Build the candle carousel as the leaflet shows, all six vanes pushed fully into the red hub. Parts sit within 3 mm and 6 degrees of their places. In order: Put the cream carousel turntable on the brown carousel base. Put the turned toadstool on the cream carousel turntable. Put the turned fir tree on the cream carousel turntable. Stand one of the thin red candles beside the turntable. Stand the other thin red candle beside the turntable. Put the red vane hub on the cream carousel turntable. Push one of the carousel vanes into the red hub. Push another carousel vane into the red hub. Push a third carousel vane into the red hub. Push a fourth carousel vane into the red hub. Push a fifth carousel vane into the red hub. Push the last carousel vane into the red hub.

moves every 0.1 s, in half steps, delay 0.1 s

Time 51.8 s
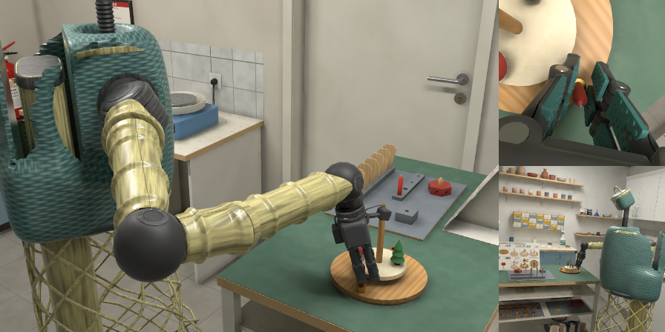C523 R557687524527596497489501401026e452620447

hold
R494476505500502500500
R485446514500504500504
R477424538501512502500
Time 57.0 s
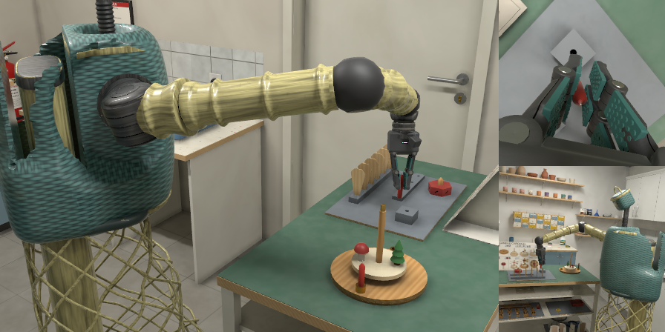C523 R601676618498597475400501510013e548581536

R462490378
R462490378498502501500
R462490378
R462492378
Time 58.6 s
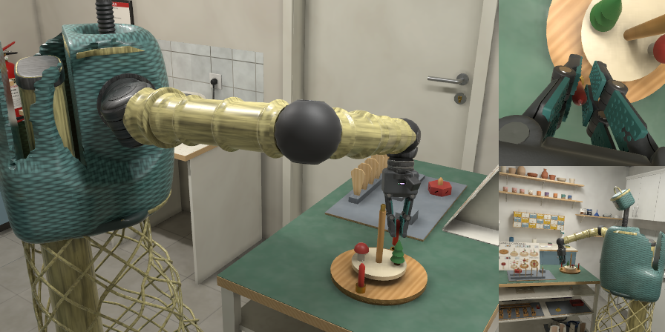C523 R584680561496597475401499512013e518587483

R499496503
hold
hold
hold
R498502501499500498500
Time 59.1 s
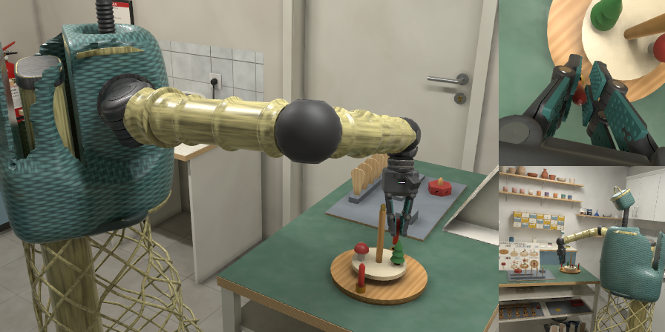C523 R584679561496597475401499512013e518587483

R498506501497500499500
R500510500496500500500
R500510500496500500500
R498510501497500499500
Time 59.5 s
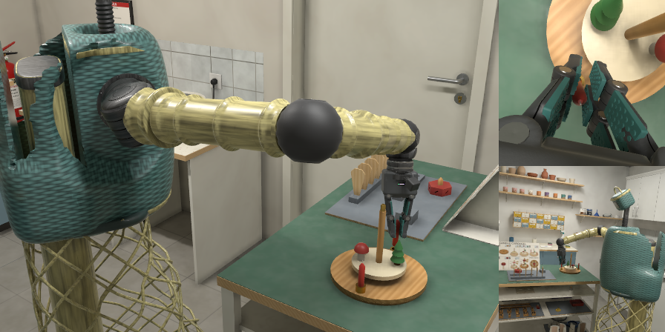C523 R584681561497596473401500512013e519587484

R498510501
R498510501
R499510503
R499512503
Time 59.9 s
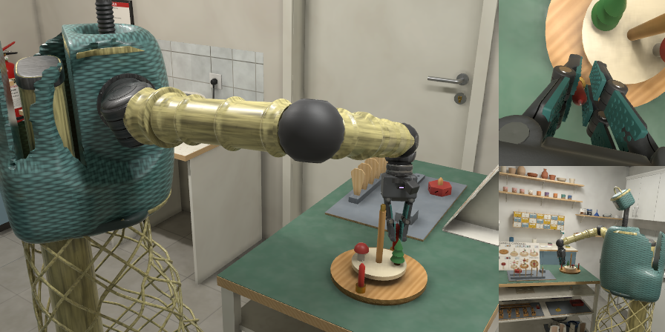C523 R584683561497596472401500512013e519588485

R500512500
R500510500
R498510501
R498508501
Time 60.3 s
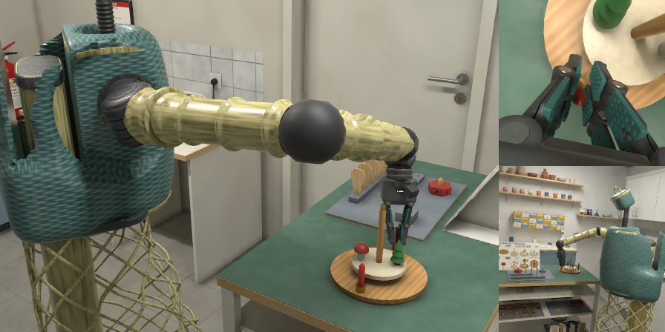C523 R584686561497596472401500512013e520588485

hold
R501500502
hold
hold
hold
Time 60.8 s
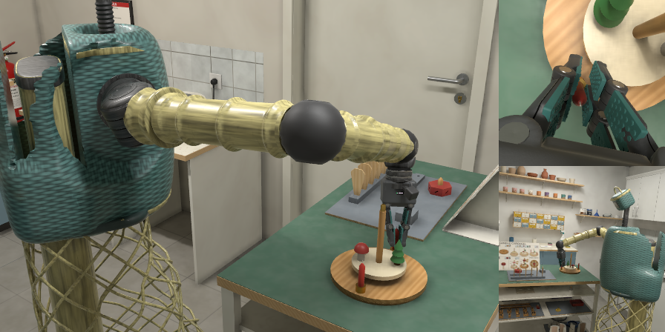C523 R584687561497596472401500512013e520588486

R500500500500500500515
hold
hold
hold
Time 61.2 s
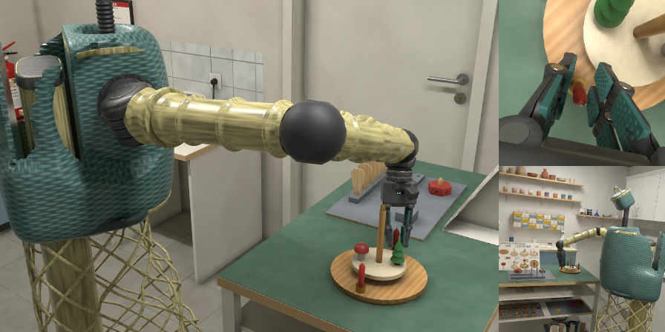C523 R584687561497596472401500512028e520588486

R500492504
R505468520500498500500
R513446540500492500540
R529444568503484501540e532476542
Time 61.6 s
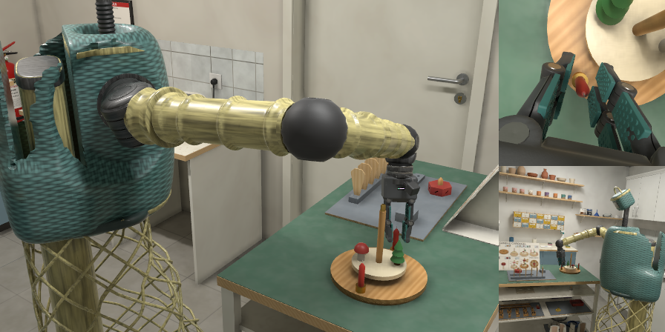C523 R585683563497596472401500510031e521587486

R545456591504476503540e550478565
R558476608505470502519e561482583
R565492613505466502500e565490595
R566500615505464502500
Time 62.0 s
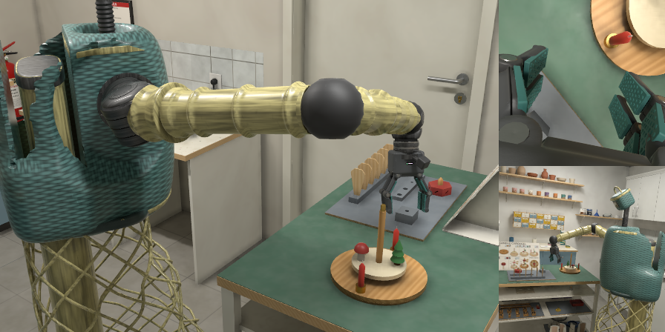C523 R595675583501597475400498492082e530582499

R567498617505464502500
R566500615504464500500
R566500615506464499500
R566500615506464499500
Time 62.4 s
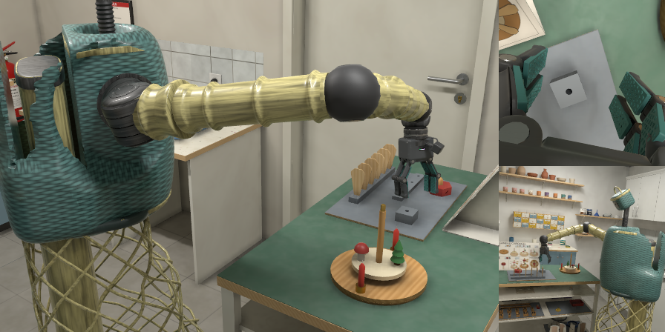C523 R609675608505598479406497465082e543581522

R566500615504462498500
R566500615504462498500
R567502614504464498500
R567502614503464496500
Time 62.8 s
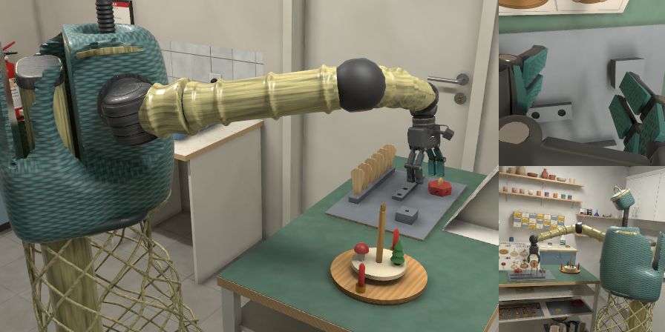C523 R623675632509598483419497441082e551584545

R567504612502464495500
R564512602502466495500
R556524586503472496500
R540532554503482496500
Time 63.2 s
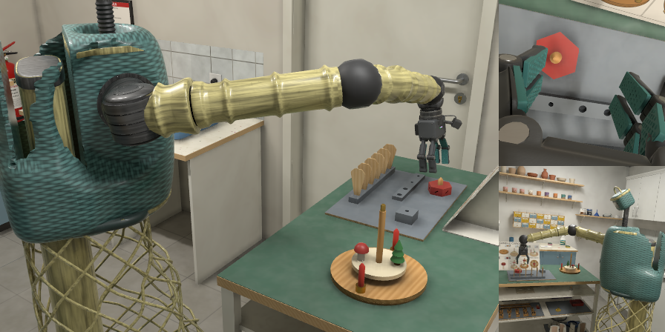C523 R637677655513598487436499423082e555590570

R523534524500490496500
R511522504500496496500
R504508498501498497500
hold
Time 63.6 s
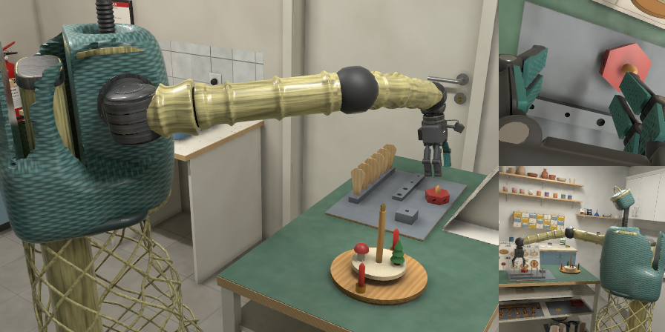C523 R642683661515598489442500419082e555596580

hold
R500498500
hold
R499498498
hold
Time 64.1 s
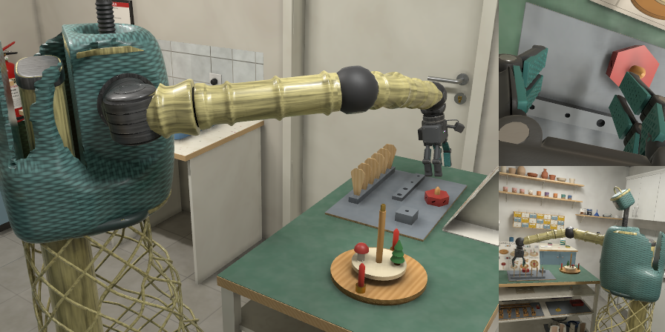C523 R642682661516598489442500419082e556596580

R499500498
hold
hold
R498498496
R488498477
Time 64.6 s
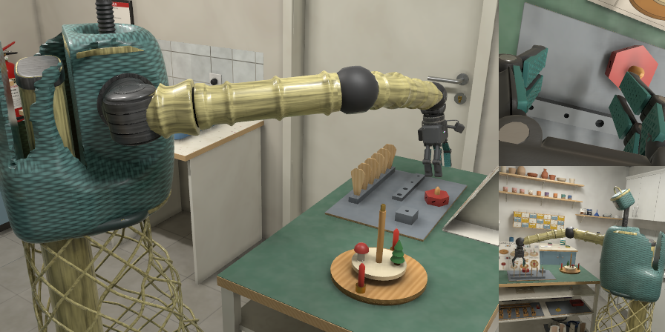C523 R642682660516598489442500419082e556596579

R477500453500498500500
R471500436500496500500e498492419
R468500435500496500500e495492418
R473500446e494492434
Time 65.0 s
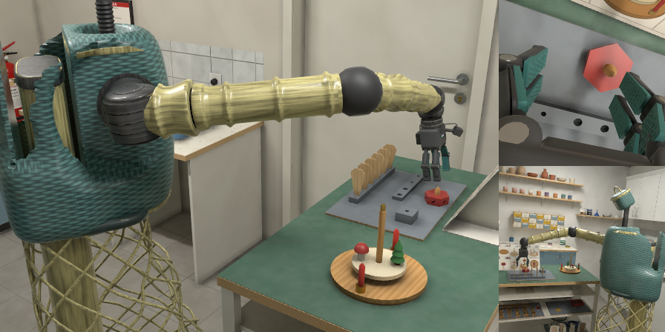C523 R637682650517598489443500418082e555594568

R481500462501498502500e494488456
R490500480e498496479
hold
R498500501
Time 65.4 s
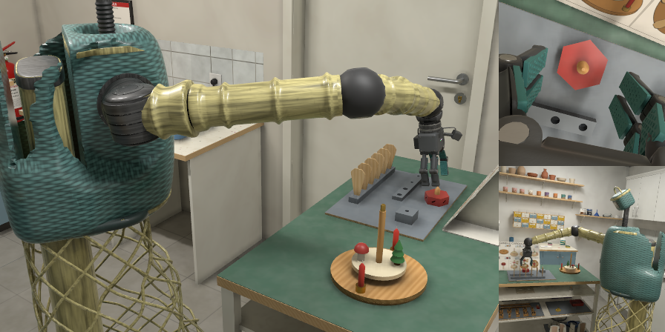C523 R634682643516598490444501417082e554592557

hold
hold
hold
hold
R499500503
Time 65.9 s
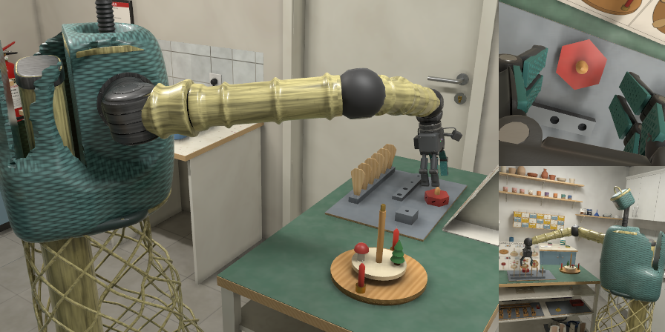C523 R633683643516598490444500417082e554592557

hold
hold
hold
R504522498
R507544496498500501500
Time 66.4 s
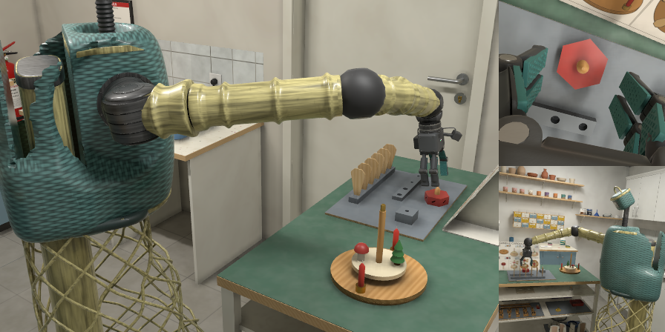C523 R633683643516598490444500417082e554592557

R508554494
R507548496
R505538497
R502526499501500497472
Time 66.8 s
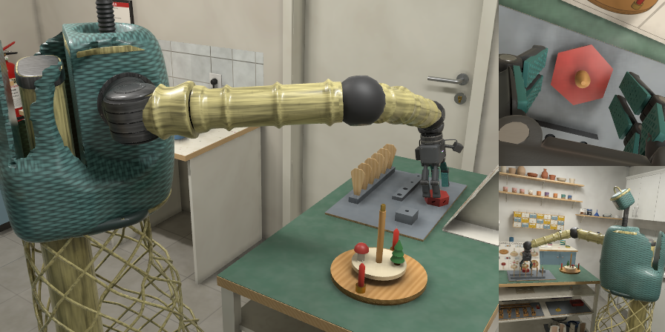C523 R635693642515598489444499417082e555597560

R500516500
R500506500500500500500
hold
hold
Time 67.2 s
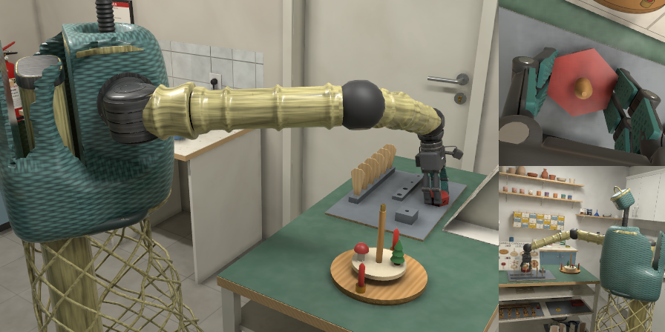C523 R636697642516598489444500417063e555599560

hold
hold
R494472492500502500500
R485446478500504500500
R470432457500508500500
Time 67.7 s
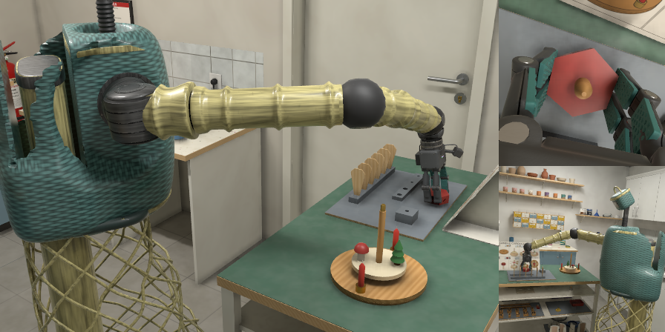C523 R635693641516598489444500417064e555598559

R455436435501514502500
R443440417501520502500
R434444403500522504500
R429444397500522504500
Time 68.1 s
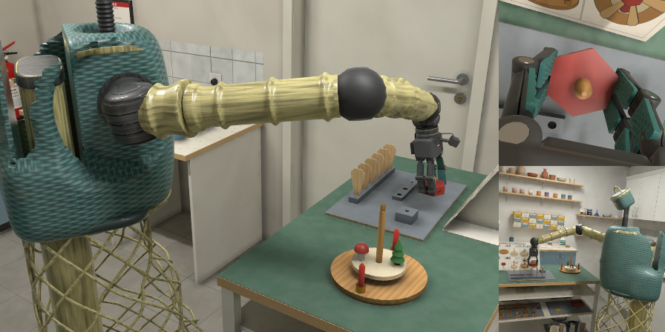C523 R625680626515598488435501424064e551588542

R427444398499522503500e450470384
R427444398499524503500e448482390
R429446397499524503500
R431446396499524503500
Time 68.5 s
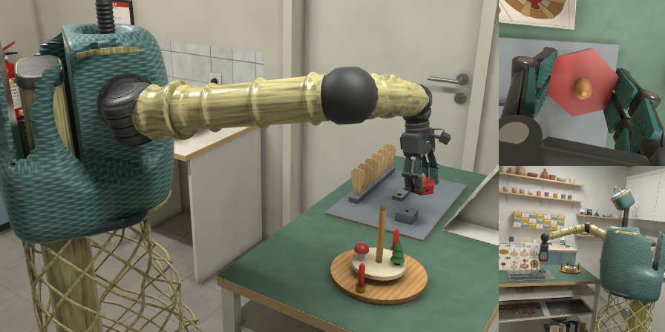C523 R610668604513598486423501436064e541581517

R428446395499524503500
R427446398499522503500
R430446399498522501500
R430446399496524502500
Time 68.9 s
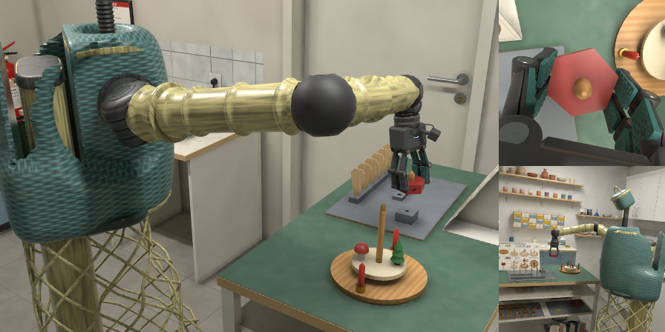C523 R595657582510598485414501449064e526579494

R429446397497524504500
R428446395497524504500e413532414
R429450397498522501500
R433462406496522502500
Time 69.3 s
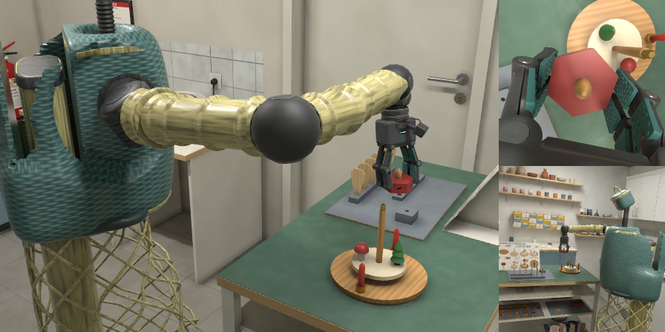C523 R582647563508598484407501463064e508583475

R442478419496518502500
R462504445496514502500
R479524470
R492520488
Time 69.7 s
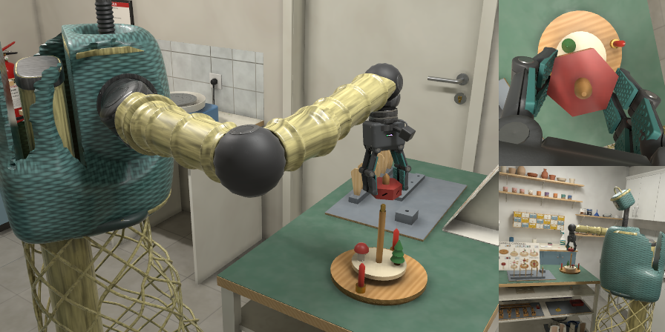C523 R570643546506598482403501475064e492592462

hold
hold
R499498503
hold
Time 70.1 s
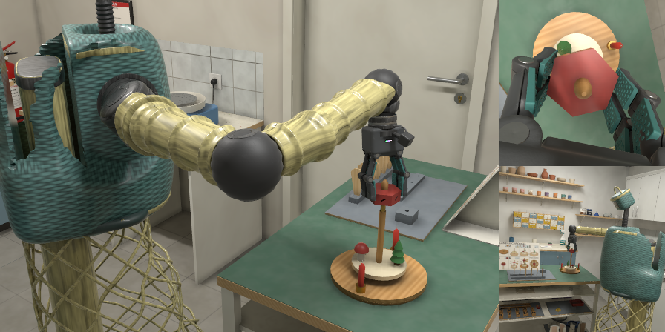C523 R569645544505598481403500476064e491593461

hold
hold
R499500503
hold
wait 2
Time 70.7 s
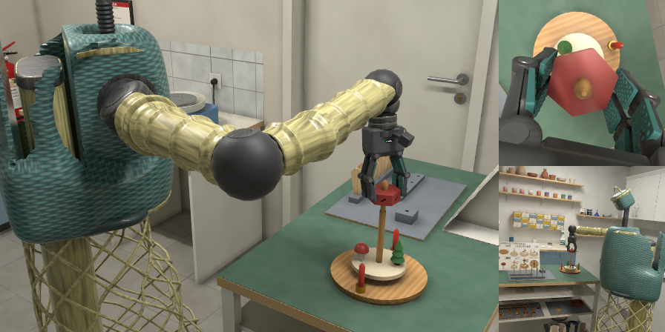C523 R569646544505598481403500476064e491593462

hold
R499500503
R499506503
R499510503
R498510501
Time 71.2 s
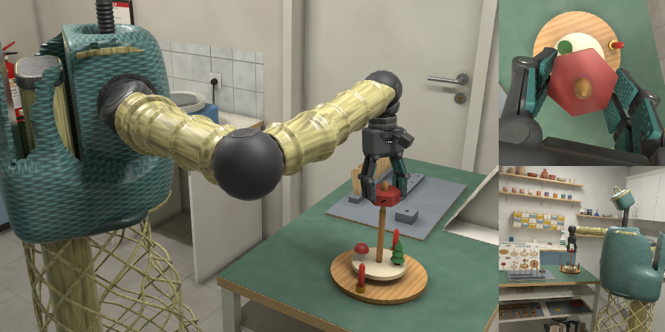C523 R569647544505598481403500476064e491593462

R498510501
R499510503
R501510502
R501510502
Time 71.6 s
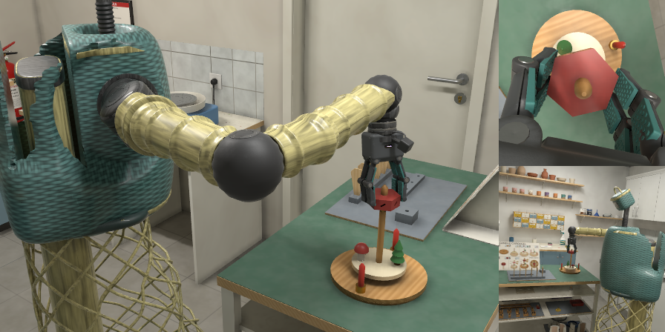C523 R569649544505598481403500476064e492593462

R498510501
R498510501
R498510501
R499510503
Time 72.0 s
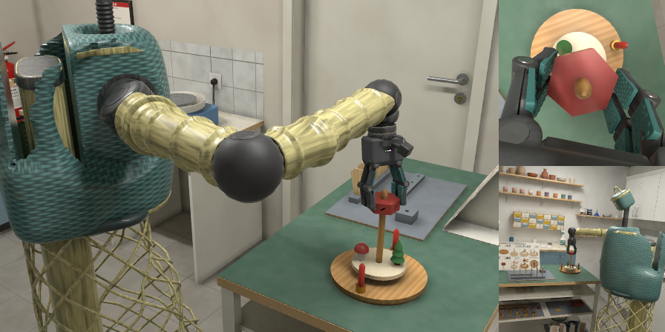C523 R569652544505598481403500476064e492594462

R499506503
hold
R498500501
hold
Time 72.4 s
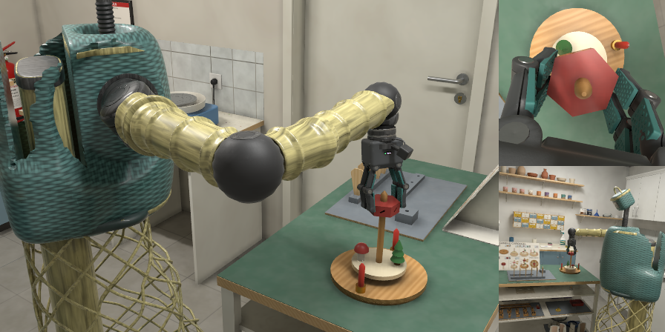C523 R569653544505598481403500476064e492594462

R500500500500500500516
hold
hold
hold
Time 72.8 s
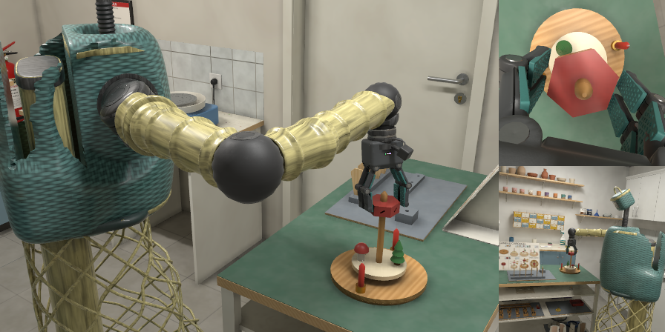C523 R569653544505598481403500476079e491594462

R499498503
R498484514501502497500
R497462530504506496482
R496460560513512491500
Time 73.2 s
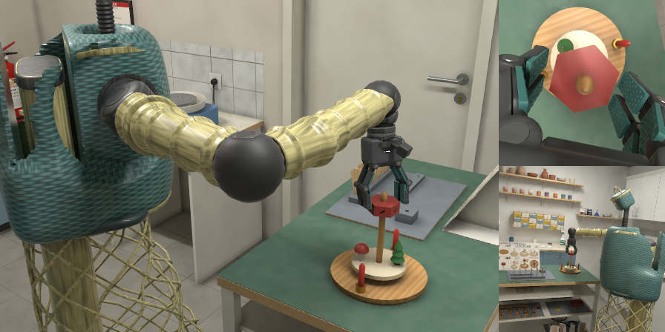C523 R569651546506598482403501477080e492594462

R498478595522522487500
R498504617529528486500
R499522623535530485500
R499532625538530486500e533500522
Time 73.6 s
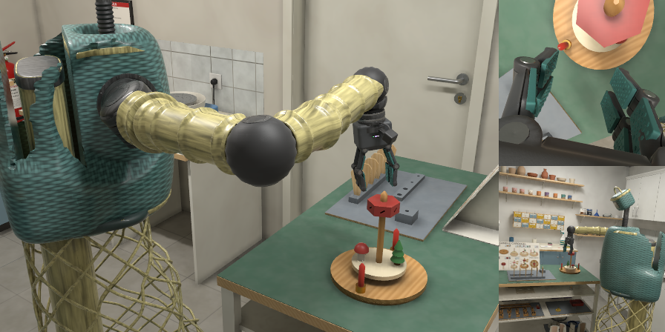C523 R569648566513599497401513495062e497589466

R498534626539530488500
R499534625539530489500
R499532625542530490500
R498532626543530492500
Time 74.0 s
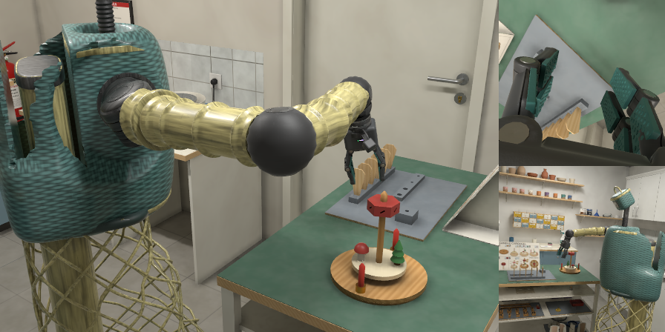C523 R569655593523595519404519522062e506587472

R498534626543528492500
R499534625544528494500e552516546
R501536624544526498500e555528549
R501538615540522500500
